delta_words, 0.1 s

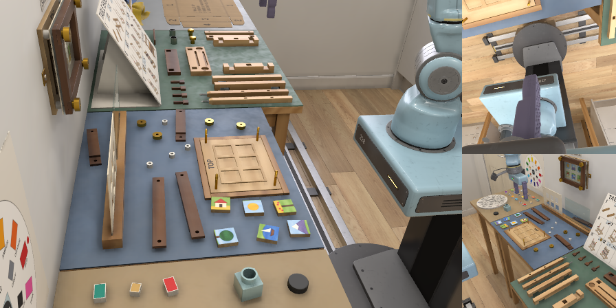R 105 308 1018, 0 100 0, -15 0 99, 72. Base. Camera 640, 3 56 83, 100 -6 0

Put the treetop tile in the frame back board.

R right 1 away 1 tipaway 0 B500514500
